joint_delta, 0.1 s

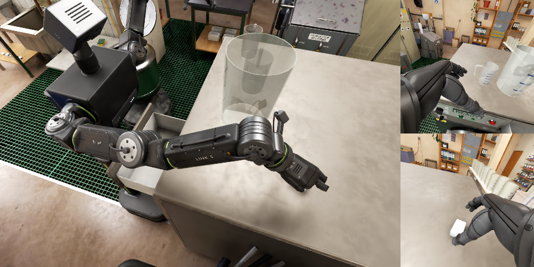R joints 102 9 -49 26 47 -67 45, 778 -165 1452, 30 37 -88, 90 -43 13, 72, tips 13 -3 105, 20 81 105, 5 82 105, -8 34 55, -18 32 50. L joints 33 119 19 115 124 -66 81, 364 273 1596, 37 -65 -66, -88 -48 -1, 81, tips 13 10 103, 18 -89 104, 3 -89 105, -11 -90 102, -24 -88 86. Torso joints 927. Camera 603 -439 1927, -18 53 -83, 95 31 -1

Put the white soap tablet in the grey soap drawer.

R499501500503500500501501t500500500m500500500r500501500l500500500 L500499499500500500499500
